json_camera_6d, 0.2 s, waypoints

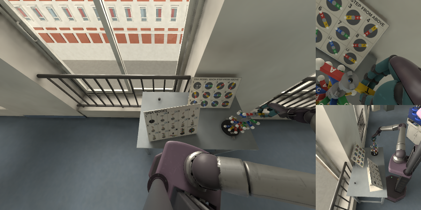R 685 60 696, -4 50 87, 3 -87 50, 10, tips 14 35 124, 23 60 125, 6 60 125, -10 43 56, -22 42 51. Base. Camera 922, 0 -51 -86
{"arm": {"position": [0.685, 0.060, 0.696], "rotation": [-0.999, -0.044, -0.016, 0.030, -0.867, 0.498], "gripper": 0.010, "thumb": [0.014, 0.035, 0.124], "index": [0.023, 0.060, 0.125], "middle": [0.006, 0.060, 0.125], "ring": [-0.010, 0.043, 0.056], "little": [-0.022, 0.042, 0.051]}, "base": [0.000, 0.000, 0.000]}

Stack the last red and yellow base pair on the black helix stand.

{"arm": {"position": [0.684, 0.067, 0.706], "rotation": [-0.999, -0.043, -0.016, 0.030, -0.867, 0.498], "gripper": 0.000, "thumb": [0.015, 0.045, 0.121], "index": [0.023, 0.055, 0.124], "middle": [0.006, 0.054, 0.123], "ring": [-0.010, 0.042, 0.056], "little": [-0.021, 0.041, 0.051]}, "base": [0.000, 0.000, 0.000]}
